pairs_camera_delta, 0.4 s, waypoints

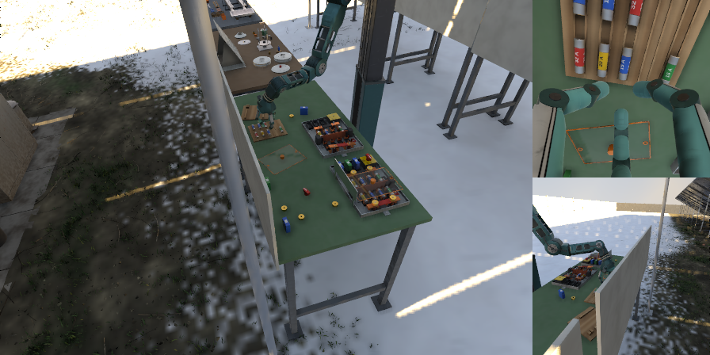R 12 -286 1684, 9 71 69, 99 0 -13, 33, tips 0 -25 152, 21 12 153, -22 13 152. Base. Camera 1890, -9 -72 -69

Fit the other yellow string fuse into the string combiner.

position x=-31 y=+13 z=+32 rotation rx=-2.2 ry=-15.0 rz=-14.2 grip=-1 thumb thumb_x=+0 thumb_y=+0 thumb_z=+1 index index_x=-1 index_y=+0 index_z=+0 middle middle_x=+1 middle_y=+0 middle_z=+0 | base forward=+0 left=+0 turn_left=+0.0
